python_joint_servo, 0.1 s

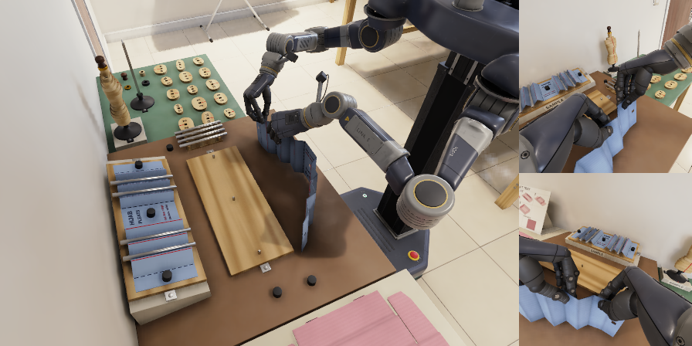R joints 74 64 -79 110 75 -59 30, 486 -192 134, 2 48 -88, 99 13 10, 0, tips 15 40 124, 22 51 126, 5 51 124, -13 49 123, -28 49 110. L joints 19 75 -85 103 45 -57 79, 460 -121 134, -6 -47 -88, -94 33 -11, 0, tips 17 -42 123, 21 -54 127, 4 -50 123, -13 -47 121, -27 -49 109. Torso joints 491. Base. Camera 812 565 790, -26 -62 -74, -92 39 -1
right.servo_j([1.299, 1.125, -1.376, 1.928, 1.303, -1.024, 0.528])
right.gripper.move(0.000)
right.move_thumb(0.015, 0.040, 0.124)
right.move_index(0.022, 0.051, 0.126)
right.move_middle(0.005, 0.051, 0.124)
right.move_ring(-0.013, 0.049, 0.123)
right.move_little(-0.028, 0.049, 0.110)
left.servo_j([0.332, 1.311, -1.489, 1.792, 0.785, -0.988, 1.372])
left.gripper.move(0.000)
left.move_thumb(0.017, -0.042, 0.123)
left.move_index(0.021, -0.054, 0.127)
left.move_middle(0.004, -0.050, 0.123)
left.move_ring(-0.013, -0.047, 0.121)
left.move_little(-0.027, -0.049, 0.109)
torso.move(0.491)
base.move(0.000, 0.000, 0.000)

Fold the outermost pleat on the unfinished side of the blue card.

right.servo_j([1.242, 1.137, -1.371, 1.907, 1.296, -1.026, 0.567])
right.move_thumb(0.020, 0.076, 0.105)
right.move_index(0.018, 0.030, 0.116)
right.move_middle(0.005, 0.045, 0.121)
right.move_ring(-0.011, 0.040, 0.119)
left.servo_j([0.307, 1.293, -1.493, 1.822, 0.679, -1.054, 1.488])
left.move_thumb(0.019, -0.074, 0.105)
left.move_index(0.018, -0.027, 0.114)
left.move_middle(0.004, -0.045, 0.120)
